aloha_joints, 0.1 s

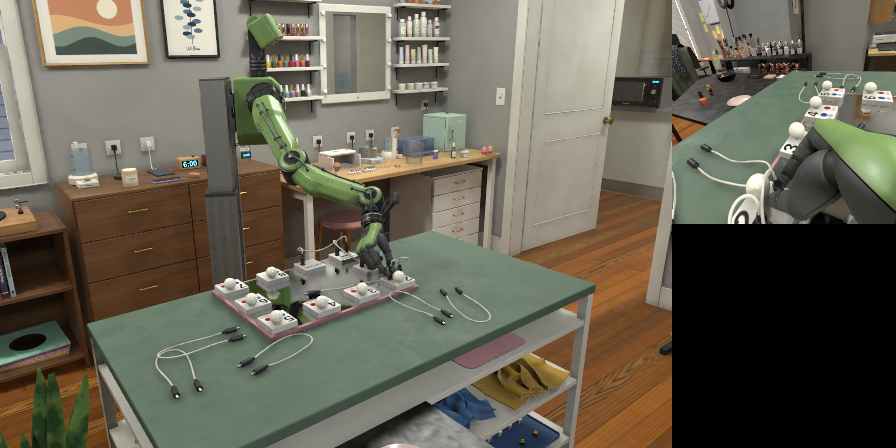R joints 18 54 43 -60 134, 380 -796 891, 43 -47 -77, -75 -67 -1, 0, tips 16 36 124, 16 56 125, 7 45 63, -10 43 55. Torso joints 741. Base. Camera 121 -2065 1415, 9 95 -29, 99 -10 -2
[0.322, 0.943, 0.752, -1.054, 2.343, 0.00, 0.016, 0.036, 0.124, 0.016, 0.056, 0.125, 0.007, 0.045, 0.063, -0.010, 0.043, 0.055, 0.741, 0.000, 0.000, 0.000]

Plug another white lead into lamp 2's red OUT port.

[0.330, 0.932, 0.724, -1.031, 2.332, 0.00, 0.018, 0.062, 0.113, 0.021, 0.030, 0.113, 0.007, 0.045, 0.063, -0.010, 0.043, 0.055, 0.740, 0.000, 0.000, 0.001]
